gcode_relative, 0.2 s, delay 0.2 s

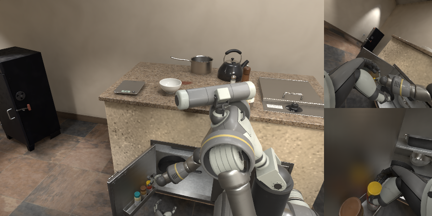R 718 -212 355, 55 5 -83, 9 -100 0, 34, tips 13 15 104, 20 62 105, 5 61 105, -9 34 55, -18 33 50. L 492 161 648, -17 -97 -17, -98 18 0, 63, tips 13 -2 104, 20 -77 105, 5 -77 105, -8 -33 56, -18 -33 50. Camera 305 885 1589, 24 -84 -48, -96 -27 -1

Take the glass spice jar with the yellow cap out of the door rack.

T1 G91 G1 X-0.5 Y0.9 Z11.8 A0.0 B0.0 C0.0 S17.5
T1 M100 (thumb) 0.0 0.2 -1.0
T1 M100 (index) 0.1 -2.2 -0.8
T1 M100 (middle) 0.0 -1.1 -1.1
T1 M100 (ring) 0.0 0.0 -1.2
T1 M100 (little) 0.8 1.1 -1.7
T2 G91 G1 X0.0 Y0.0 Z0.0 A0.0 B0.0 C0.0 S63.3
